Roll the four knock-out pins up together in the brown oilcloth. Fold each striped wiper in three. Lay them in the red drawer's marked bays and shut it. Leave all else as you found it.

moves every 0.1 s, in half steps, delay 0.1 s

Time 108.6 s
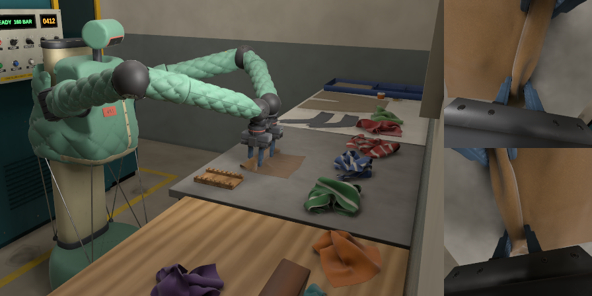C519 R535647635500600500589500455028e429554576 L549647663500600500411500545028e526559783

hold
R498498499500500500494 L498498499500500500494
R499498498
L499498498
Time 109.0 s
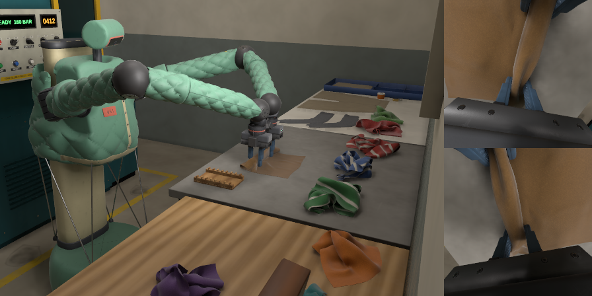C519 R535647635500600500589500455027e429554576 L550647663500600500411500545026e526559783

hold
hold
hold
hold
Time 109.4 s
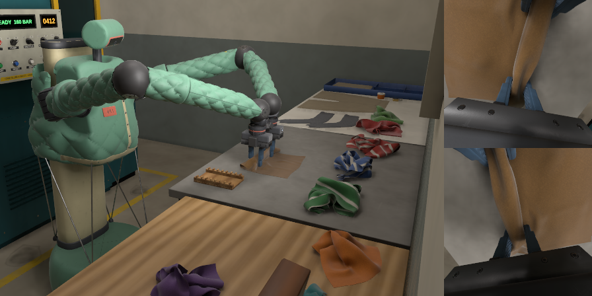C519 R535647635500600500589500455026e429554576 L550647662500600500411500545026e526559783

hold
hold
R498494499 L498494499
R498490501501500502500 L498490499502500501500
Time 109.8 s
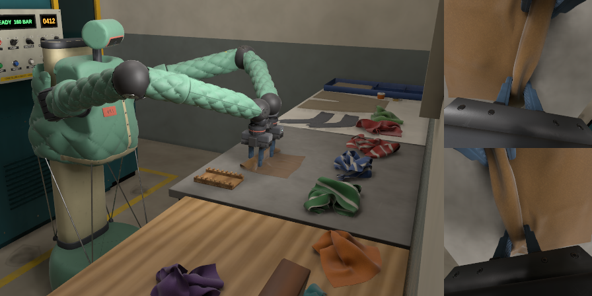C519 R536647635500600500589500455026e429554576 L550647663500600500411500545026e526559783

R498486501501500504500 L496486501503500503500
R496482501504500505500 L496482501502500506496
R496480501503500503500 L498480499501500504508
R498478499504500505500 L498480499504500505500
